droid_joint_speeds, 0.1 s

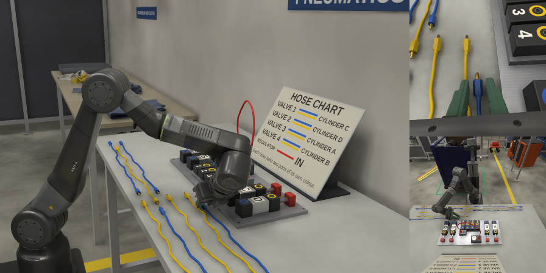R joints 28 36 69 39 100 58, 501 -139 21, -3 72 -70, 100 4 0, 24. Torso joints 281. Base. Camera 69 -1106 551, 39 87 -30, 92 -40 2

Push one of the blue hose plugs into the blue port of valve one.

[0.00, -0.04, -0.02, 0.01, 0.04, 0.04, 0.78, 0.001, 0.000, 0.000, 0.00]
